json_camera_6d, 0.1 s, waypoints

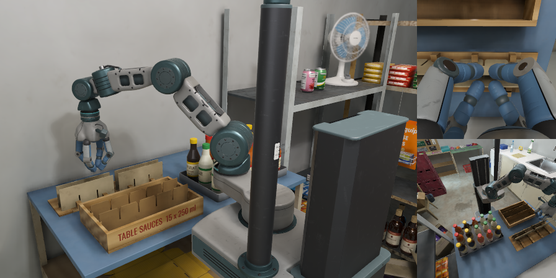R -383 89 1161, 0 95 31, -100 -3 8, 17, tips 0 -19 157, 18 0 157, 0 17 157, -17 0 157. Base. Camera 613, 1 -95 -32
{"arm": {"position": [-0.383, 0.089, 1.161], "rotation": [-0.087, 0.307, -0.948, -0.996, -0.028, 0.083], "gripper": 0.017, "thumb": [0.000, -0.019, 0.157], "index": [0.018, 0.000, 0.157], "middle": [0.000, 0.017, 0.157], "ring": [-0.017, 0.000, 0.157]}, "base": [0.000, 0.000, 0.000]}

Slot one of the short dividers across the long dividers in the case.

{"arm": {"position": [-0.427, 0.080, 1.183], "rotation": [-0.089, 0.314, -0.945, -0.996, -0.047, 0.078], "gripper": 0.018, "thumb": [0.000, -0.019, 0.158], "index": [0.019, 0.000, 0.158], "middle": [0.000, 0.019, 0.158], "ring": [-0.019, 0.000, 0.157]}, "base": [0.000, 0.000, 0.000]}
